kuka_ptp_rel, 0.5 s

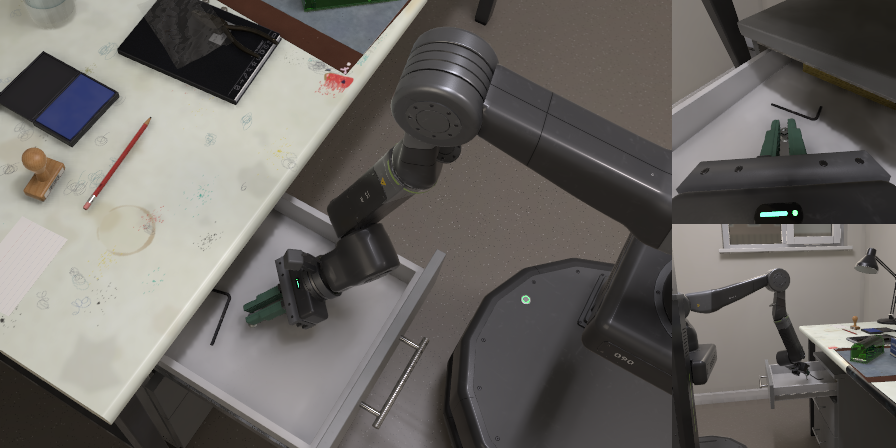R joints 79 85 73 133 38 19, 321 -579 44, 57 -58 -58, -71 -70 0, 10. Torso joints 369. Camera 692 -268 1243, -43 -21 -88, -51 86 5

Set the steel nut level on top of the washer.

PTP_REL {A1 -0.05, A2 0.05, A3 -0.03, A4 -0.02, A5 -0.04, A6 0.05}
GRIP(21.3)
